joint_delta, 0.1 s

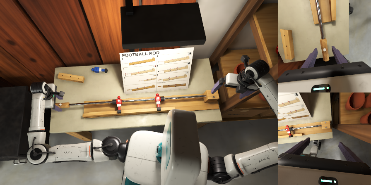R joints 149 43 -123 93 -50 100 -139, 414 -259 303, 0 0 -100, 0 -100 0, 128. L joints 79 110 -73 94 -86 96 -90, 247 636 92, -1 0 -100, -97 -25 1, 64. Torso joints 213. Base. Camera 9 108 1216, 33 6 -94, 19 -98 0

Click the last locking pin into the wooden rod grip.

L500499507498500508500501 B500500500
